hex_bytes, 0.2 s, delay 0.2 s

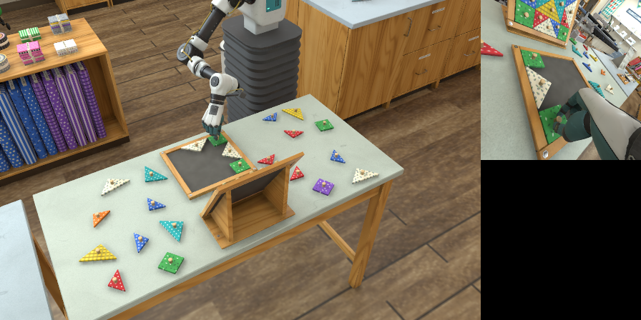R -124 1148 1401, 0 100 0, -33 0 -94, 1, tips 15 36 124, 16 60 126, 7 44 66, -10 41 59, -21 41 54. Base. Camera 1182, -2 68 74, 100 2 0

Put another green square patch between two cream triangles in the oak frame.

7FC7FF7E0800800800EDE8027D48007F584A804800800800800800800800800800800800800
